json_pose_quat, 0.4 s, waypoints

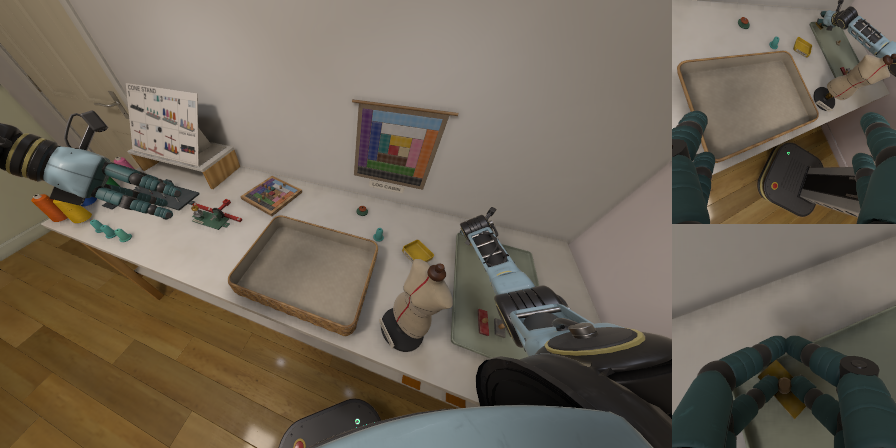R 493 -698 57, 32 -66 -68, -90 -43 0, 0, tips 19 -5 131, 19 8 131, -19 12 131, -19 -12 132. L 523 175 435, 2 -74 -68, -82 -40 41, 112, tips 19 66 131, 19 -66 131, -19 -66 131, -19 66 131. Base. Camera 130 -25 698, 65 -21 -73, -31 -95 0
{"right": {"position": [0.493, -0.698, 0.057], "rotation": [0.213, 0.776, -0.487, 0.338], "gripper": 0.000, "thumb": [0.019, -0.005, 0.131], "index": [0.019, 0.008, 0.131], "middle": [-0.019, 0.012, 0.131], "ring": [-0.019, -0.012, 0.132]}, "left": {"position": [0.523, 0.175, 0.435], "rotation": [0.352, 0.812, -0.422, 0.195], "gripper": 0.112, "thumb": [0.019, 0.066, 0.131], "index": [0.019, -0.066, 0.131], "middle": [-0.019, -0.066, 0.131], "ring": [-0.019, 0.066, 0.131]}, "base": [0.000, 0.000, 0.000]}

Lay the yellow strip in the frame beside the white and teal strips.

{"right": {"position": [0.488, -0.695, 0.113], "rotation": [0.206, 0.786, -0.472, 0.342], "thumb": [0.019, -0.001, 0.130], "index": [0.019, 0.004, 0.129], "middle": [-0.019, 0.005, 0.129], "ring": [-0.019, -0.005, 0.129]}, "left": {"position": [0.523, 0.174, 0.435]}}
